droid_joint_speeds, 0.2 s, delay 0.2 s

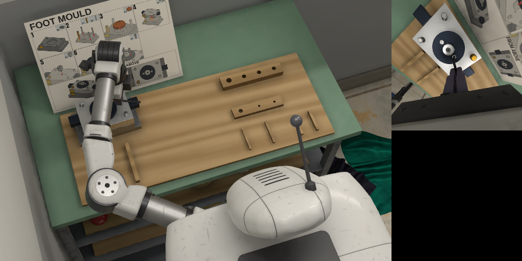R joints -63 103 85 84 78 96 -89, 774 198 137, 0 0 -100, 92 -39 0, 4. Torso joints 550. Base. Camera -196 278 1684, 46 -15 -88, -30 -95 1

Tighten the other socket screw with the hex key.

[0.01, 0.05, -0.04, -0.03, -0.04, 0.05, 0.01, 0.83, 0.000, 0.000, 0.000, 0.00]
